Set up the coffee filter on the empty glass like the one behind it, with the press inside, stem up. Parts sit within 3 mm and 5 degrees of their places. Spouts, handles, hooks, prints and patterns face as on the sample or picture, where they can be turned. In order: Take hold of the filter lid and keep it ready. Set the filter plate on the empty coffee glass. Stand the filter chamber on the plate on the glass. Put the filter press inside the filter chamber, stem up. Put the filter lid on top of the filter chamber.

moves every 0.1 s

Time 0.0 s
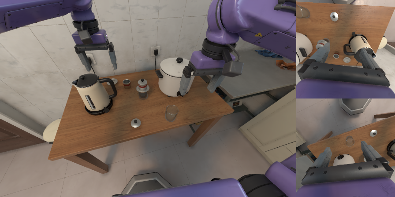C548 R543563315500600500401500488094e611534273 L454559344500600500401500488094e429514265

R500500500500500500476
R495504501 L496502499
R488510502 L490506498
R475519504 L479512496
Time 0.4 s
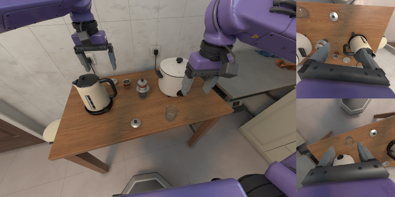C548 R541565315500600500401500488070e611533274 L452560344500600500401500488094e428513264

R462529507 L469518494
R450538509e472498531 L458524491
R443544511e465499537 L451529490
R439547511e460501540 L449529489
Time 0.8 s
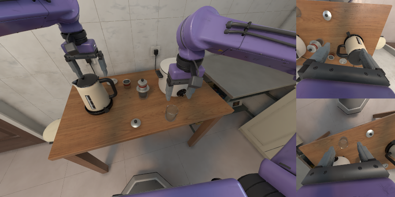C548 R527576318500600500401500488070e604532282 L440567342500600500401500488094e421513261

R437548511e455502540 L452528490
R437549511e451505539 L460523491
R437550512e448508537 L470518493
R437551512e445512535 L481512495
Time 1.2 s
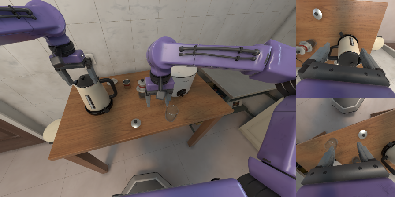C548 R508590321501600500401501488070e590533294 L429574339501600500401501488094e412514257

R438552512e443515532
R440553511e443520530 L496503499
R442555510e444524527
R450556509e450527523
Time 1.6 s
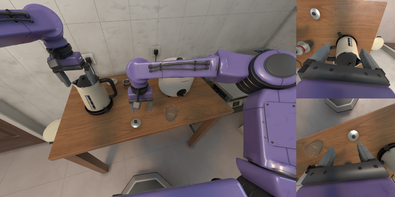C548 R493604324501600499401501488070e573538303 L427575339500600500401500488094e410515256

R460556507e459528519
R473549505e472525514
R485539503 L500499500
R494528502
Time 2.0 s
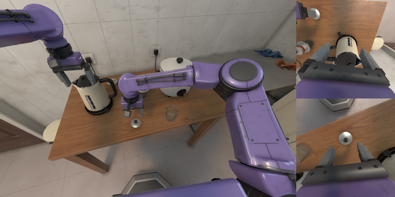C548 R482619326500600500401500488070e562546308 L427575339500600500401500488094e411515256

R498518501
R500510500
R500505500
hold
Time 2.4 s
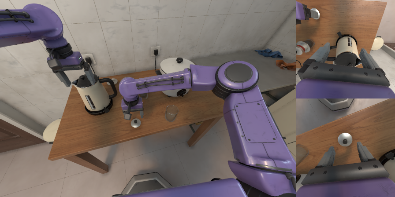C548 R482624327500600500401500488070e561548309 L427575339500600500401500488094e410515256

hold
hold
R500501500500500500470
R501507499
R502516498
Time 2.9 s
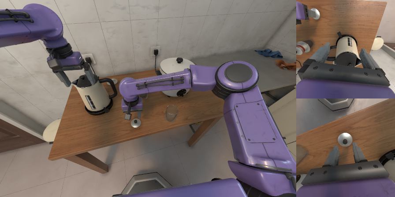C548 R482625327500600500401500488040e561548309 L427575339500600500401500488094e410515256

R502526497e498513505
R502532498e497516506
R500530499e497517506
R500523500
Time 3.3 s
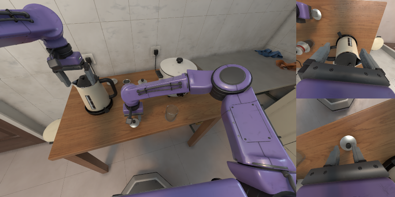C548 R482633326500600500401500488040e560552310 L427575339500600500401500488094e410515256

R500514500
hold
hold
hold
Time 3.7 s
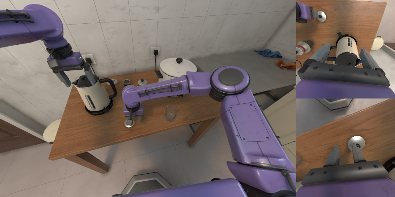C548 R482634327498600501401498488039e561553312 L426575339500600500401500488094e410515257

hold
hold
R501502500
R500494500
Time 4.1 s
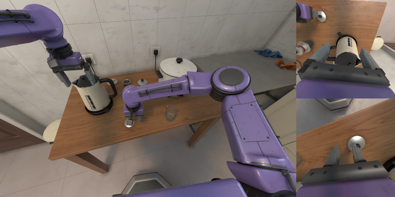C548 R482634326498600501401498488040e561553311 L426575339500600500401500488094e410515257

R495486500
R488480500
R478482500e479494497
R472492500500500499500e473502499
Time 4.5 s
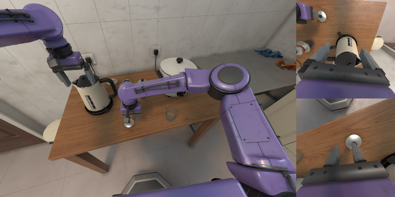C548 R478629326500600500401500488040e558550310 L427575339500600500401500488094e410515257

R474507501e474510501
R482519501e480515503
R491523500
R497520500
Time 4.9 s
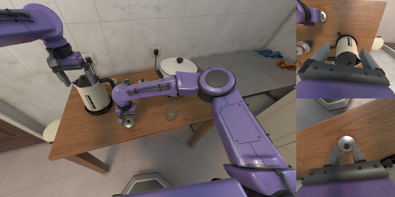C548 R473634326501600500401500488040e552553310 L427575339500600500401500488094e411515256

R499513500
hold
hold
hold
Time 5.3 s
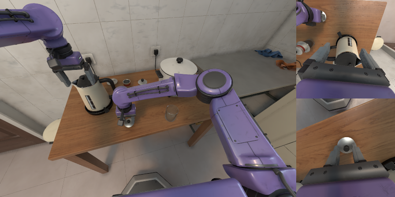C548 R473636326500600500401500488040e551555311 L427575339500600500401500488094e410515256

hold
R500500499500500500470
hold
hold
hold
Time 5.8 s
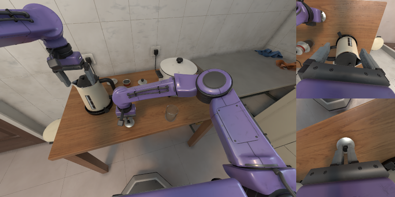C548 R473636326500600500401500488016e551555311 L427575339500600500401500488094e410515256

hold
R500500500500500500493
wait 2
R500491500
R501480498
R502464492
R504452483e511472491
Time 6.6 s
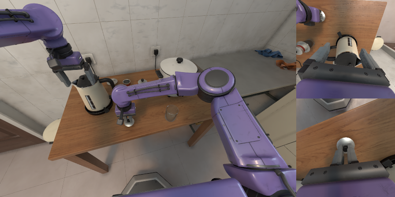C548 R473632326500600500401500488016e551552310 L427575339500600500401500488094e410515256

R505446475e513468489
R506447470e514469488
R505456472
R505467477
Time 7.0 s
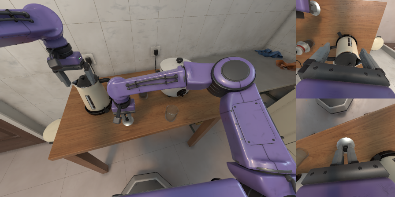C548 R474616318500600500401500488016e555543307 L427575339500600500401500488094e410515256

R503480485
hold
hold
hold
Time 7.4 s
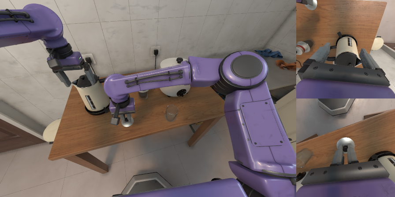C548 R475611314500600500401500488016e556539305 L427575339500600500401500488094e410515256

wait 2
R500497500 L500497500
R500492500e501493500 L500492500e499493500
R500485500e501486500 L500485500e499486500
R500478500e501478501 L501478499e499478500
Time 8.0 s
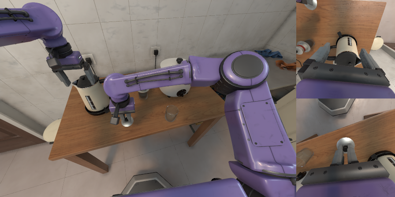C548 R475611314500600500401500488016e556539305 L427574339500600500401500488094e410515256

R501472499e501473500 L500472499e500473500
R501466499e501468498 L500465499e501470500
R500466500e501468499 L500465500e501470500
R500467500e500468499 L500467500e501470500
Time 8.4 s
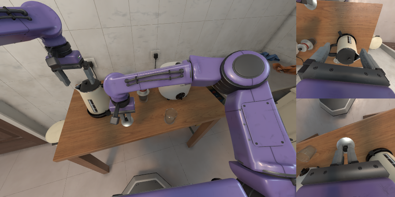C548 R475610314500600500401500488016e557539305 L427573339500600500401500488094e410515256

R500469500e500470500 L500470500e501470500
R500469500e500470500 L500470500e501470500
R500471500e500470500 L500471500e500470500
R500470500e500470500 L500470500e500470500
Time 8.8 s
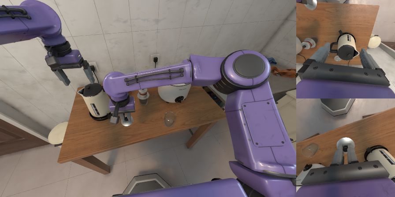C548 R475609314500600500401500488016e557539304 L427573339500600500401500488094e411515256

R500470500e500470500 L500470500e500470500
R500471500e501470500 L500471500e500470500
R500470500e501470500 L500470500e500470500
R500470500e501470500 L501470500e500470500
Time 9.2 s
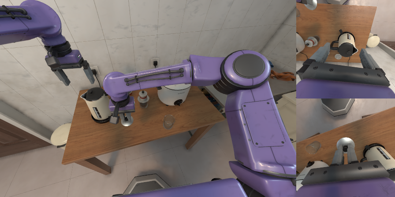C548 R475610314500600500401500488016e557537304 L426573339500600500401500488094e411513256

R500470500e501470500 L501470500e500470500
R500469500e501470500 L501469500e500470500
R500471500e500470500 L500470500e500470500
R500470500e500470500 L500470500e500470500
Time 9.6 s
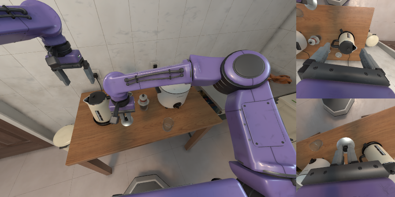C548 R475609314500600500401500488016e557539305 L427573339500600500401500488094e411515256

R500471499e500470500 L500471500e500470500
R500470499e501470500 L500470500e500470500
R500472499e501471501 L500473499e499471500
R500477500e500474502 L500477499e498472501
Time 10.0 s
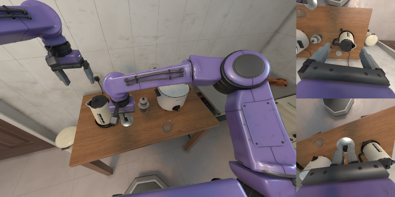C548 R475610314500600500401500488016e557538305 L427573339500600500401500488094e411513256

R500484500e500480502 L500484499e498478501
R500491500 L500491500e499487501
hold
hold
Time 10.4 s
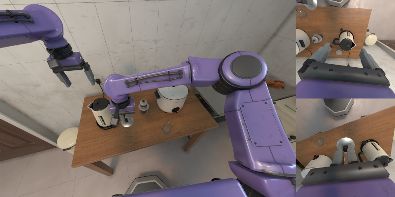C548 R475612314500600500401500488016e556540305 L427575339500600500401500488094e410515257

hold
hold
hold
B505500495
L500499500 B515500484
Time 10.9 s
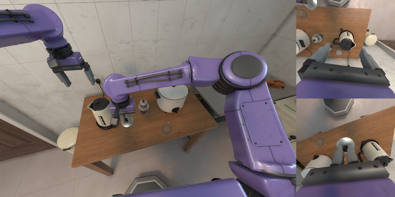C548 R475611314500600500401500488016e556540305 L427575339500600500401500488094e410515257

B530499469
R502501505 L502501506 B544498454
B555497443
R503502507 B562496436
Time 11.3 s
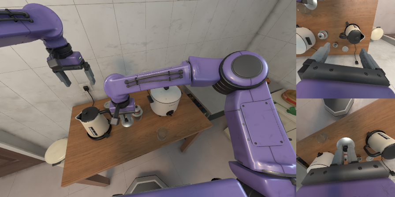C548 R475611315500600500401501488016e557539306 L427575339501600500401501488094e411515257

L503501503 B566496433
B566496433
B562496437
B554497444
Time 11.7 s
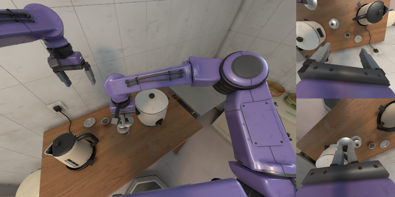C548 R475611314500600500401500488016e559539306 L427575339500600500401500488094e411515261

B543498457
L500498497 B529499471
B514499485
R498497494 L498497493
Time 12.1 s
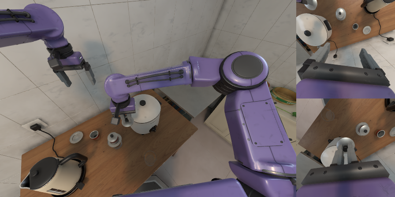C548 R475612314500600499401500488016e557539303 L427575338500600499401500488094e410515255

L498497493
hold
hold
R501501503
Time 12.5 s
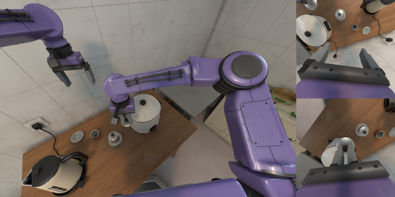C548 R475611315500600500401500488016e557539306 L427575339500600500401500488094e411515258

hold
hold
hold
hold
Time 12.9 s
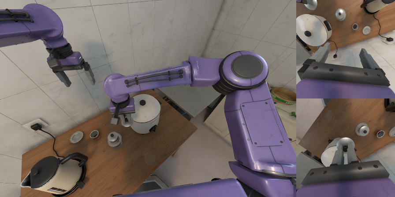C548 R475611314500600500401500488016e556539305 L427575339500600500401500488094e410515256

L500500500
hold
hold
hold
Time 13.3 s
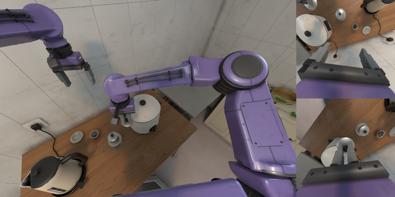C548 R475611314500600500401500488016e556539305 L427575339500600500401500488094e410515256

R509500502 L495508498
R520502505 L489518497
R537504511e536502501 L480533496
R552505515e549504500 L474545494
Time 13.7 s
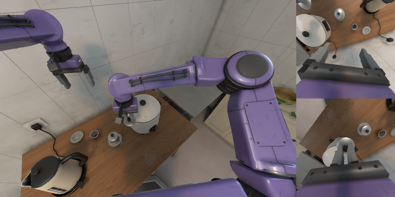C548 R479612316500600500401500488016e561539305 L424579338500600500401500488094e409516256

R564506518e560507497 L467556492
R572507520e566510493 L463562491
R576508520e569512488 L461565490
R577507521e568514483 L460566490
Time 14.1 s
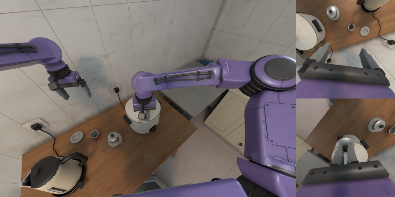C548 R499614321499600500401500488016e580542304 L414596336500600500401500488094e400520256

R578508521e566517479 L459567490
R578507521e563520475 L459566490
R575507520e558521473 L459566490
R569507519 L459566490
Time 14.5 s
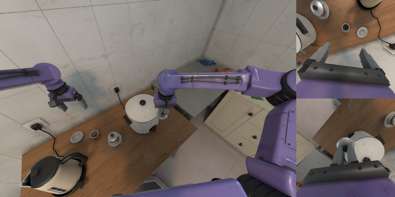C548 R522616328499600500401499488016e599547297 L401616333500600500401500488094e392528257

R556506516 L459566490
R542504512 L458567490e478532508
R525502507 L459567490e479535508
R513501504 L459568491
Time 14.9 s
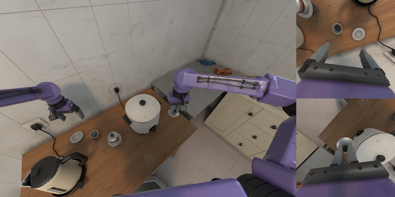C548 R537617332500600500401500488016e609552291 L389636330500600500401500488094e385537259

L460568491
R502500500500500500500 L461568491
R501500500 L463569491
L466569492e490545513
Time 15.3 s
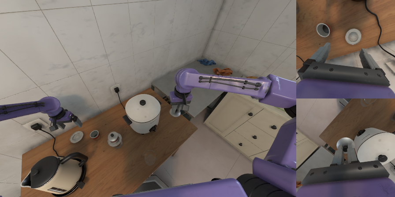C548 R538617332500600500401500488016e610552290 L379654328501600500401501488094e381549263

L472565494e493544513
L478559495e496541513
L487547497e500532512
L494534499e501524509
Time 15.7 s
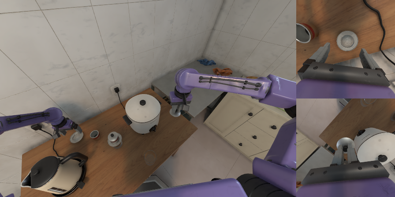C548 R538617332500600500401500488016e610552290 L370676326500600499401500488094e380562267

L498522500
L500513501
hold
hold
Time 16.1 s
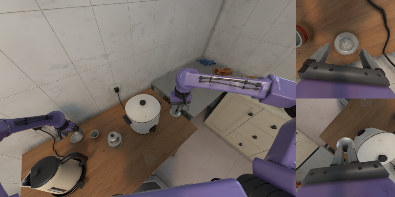C548 R538617332500600500401500488016e610552290 L369681326500600500401500488094e380566269

hold
hold
L499506500
L498513499
L498519499
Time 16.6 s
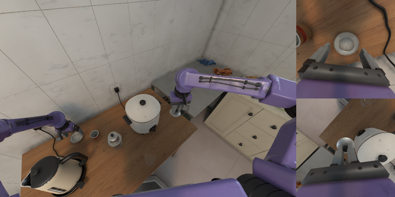C548 R538617332500600500401500488016e610552290 L369683326500600500401500488094e380567270

L499521499
L499519499
L500516499
L500513500
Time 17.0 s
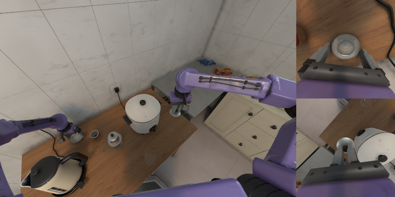C548 R538617332500600500401500488016e610552290 L369688326500600500401500488094e381571271

L500511500
L500508500
hold
hold
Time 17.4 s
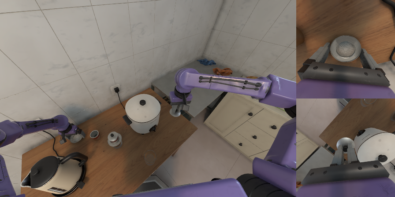C548 R538617332500600500401500488016e610552290 L369692326500600500401500488094e382573272

hold
hold
L500500500500500500489
hold
hold
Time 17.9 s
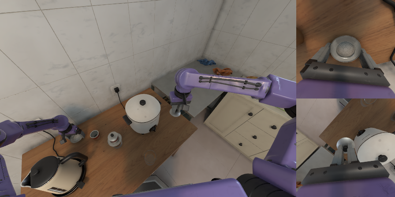C548 R538617332500600500401500488016e610552290 L369692326500600500401500488089e382573272

hold
hold
L501500500500500500493
L501500500500500500504
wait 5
Le495503493
Le493505491
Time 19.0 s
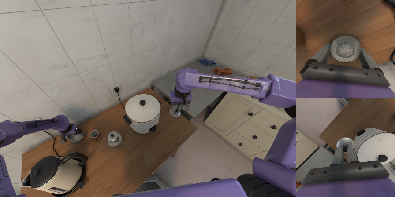C548 R538617332500600500401500488016e610552290 L369692326500600500401500488089e382573272

L500495499
L500486499
L505472498
L513457495
